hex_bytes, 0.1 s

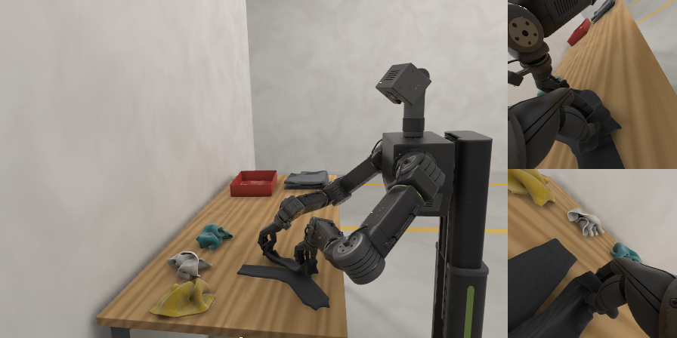R 20 627 1333, -3 100 1, -96 -3 28, 3, tips 13 35 102, 17 50 105, 4 51 105, -11 47 102, -24 48 92. L 160 627 1195, -1 100 2, 37 3 -93, 1, tips 13 -37 102, 17 -51 105, 3 -51 105, -10 -47 102, -23 -48 92. Base. Camera 676, -1 22 98, 100 6 0

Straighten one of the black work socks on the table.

8757E080A8047FF813FFF8008008008008008008008008008008008008008008007B88767F97FE7F7815FFF800800800800800800800800800800800800800800800800800800
